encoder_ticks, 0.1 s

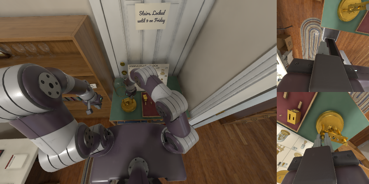R joints -32 44 30 73 -1 33 165, 447 33 151, 0 0 -100, -74 67 0, 13. L joints 18 -11 28 131 2 31 -19, 280 240 325, 1 0 -100, 0 -100 0, 0. Torso joints 918. Base. Camera 20 -22 902, 54 -1 -84, -3 -100 -1
1686,2549,2394,2879,2034,2418,3922,13,2250,1923,2372,3539,2068,2402,1828,0,918,0,0,2048

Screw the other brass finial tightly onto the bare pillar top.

1685,2546,2396,2882,2028,2411,3933,7,2250,1923,2372,3539,2068,2402,1828,0,918,0,0,2048
